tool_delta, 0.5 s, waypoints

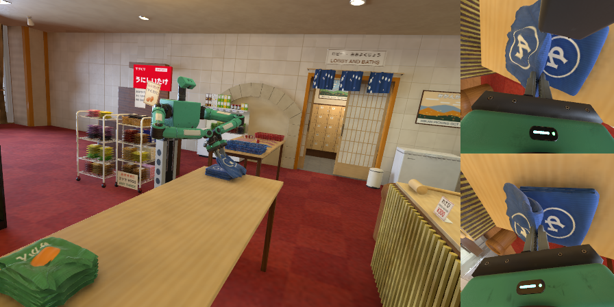R -45 437 1942, 52 85 0, -82 50 29, 5. L -11 437 2032, 40 85 -35, -82 50 28, 7. Base. Camera 593, 2 20 98, 100 -10 0

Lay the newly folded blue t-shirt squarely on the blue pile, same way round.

R500552507512500497495 L497552506512500502500 B500500500
